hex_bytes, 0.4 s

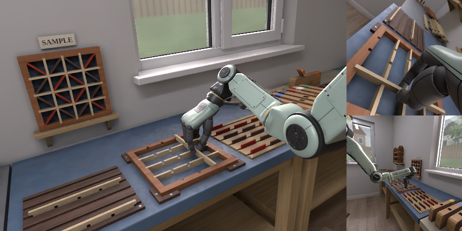R 42 419 743, -11 99 3, -92 -9 -38, 0, tips 19 45 148, 22 67 150, 8 54 76, -14 52 67. Base. Camera 449, -3 37 93, 100 9 0

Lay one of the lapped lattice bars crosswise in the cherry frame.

8067F885880084B809FFF800800800800800800800800800800800800800800800
